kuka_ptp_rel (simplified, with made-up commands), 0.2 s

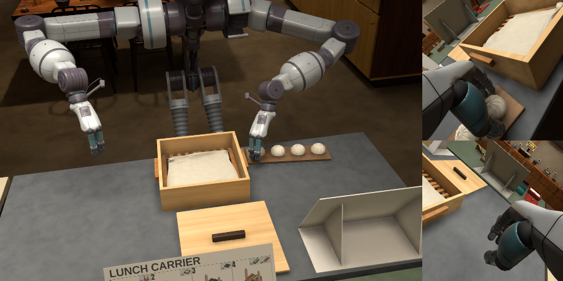R joints -7 95 29 116 78 -49 22, 641 -467 204, 0 0 -100, 98 20 0, 24, tips 21 35 153, 30 80 155, 6 80 154. L joints 99 62 -97 128 41 -51 51, 586 154 34, 0 0 -100, -86 51 0, 70, tips 21 -13 153, 30 -103 155, 6 -103 155. Torso joints 444. Base. Camera 2046 -291 1125, -82 14 -56, 20 98 -4

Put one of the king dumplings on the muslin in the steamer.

L: PTP_REL {A1 -0.06, A2 0.02, A3 -0.01, A4 -0.09, A5 -0.02, A6 0.11, A7 -0.05}
L: GRIP(68.6)
L: SET_thumb({thumb_x 0.0, thumb_y -2.0, thumb_z 0.0})
L: SET_index({index_x 0.0, index_y 1.0, index_z 0.0})
L: SET_middle({middle_x 0.0, middle_y 2.1, middle_z 0.0})
